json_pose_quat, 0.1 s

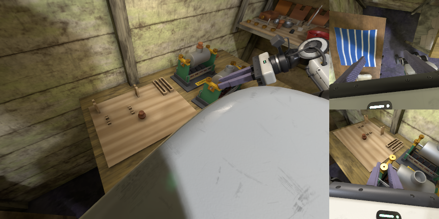R 261 -540 170, 69 32 -64, 42 -91 0, 25. L 466 398 295, 0 0 -100, 0 -100 0, 128. Base. Head -46 50. Camera 123 -55 531, 45 -46 -77, -72 -70 0
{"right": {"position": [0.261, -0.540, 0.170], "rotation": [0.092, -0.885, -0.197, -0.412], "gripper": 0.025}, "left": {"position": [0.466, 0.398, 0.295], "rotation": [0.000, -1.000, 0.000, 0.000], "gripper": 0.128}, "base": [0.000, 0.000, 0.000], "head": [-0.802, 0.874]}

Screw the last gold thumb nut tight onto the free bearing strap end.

{"right": {"position": [0.261, -0.540, 0.166], "rotation": [0.091, -0.885, -0.197, -0.411], "gripper": 0.014}}
